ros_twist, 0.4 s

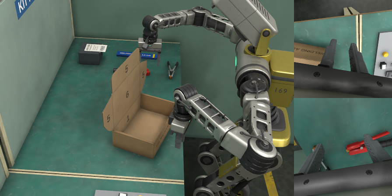R 501 -188 127, 1 -1 -100, 99 16 1, 79. L 281 350 151, 0 0 -100, 20 98 0, 26. Base. Camera 237 1261 1028, 14 -78 -60, -98 -20 3

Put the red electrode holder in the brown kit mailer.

right_twist: {linear: {x: 0.104, y: -0.077, z: -0.011}, angular: {x: 0.23, y: -0.05, z: -1.75}}
right_gripper: {position: 0.079}
left_twist: {linear: {x: 0.000, y: 0.000, z: 0.000}, angular: {x: 0.00, y: 0.00, z: 0.00}}
left_gripper: {position: 0.026}
cmd_vel: {linear: {x: 0.000, y: 0.000}, angular: {z: 0.000}}
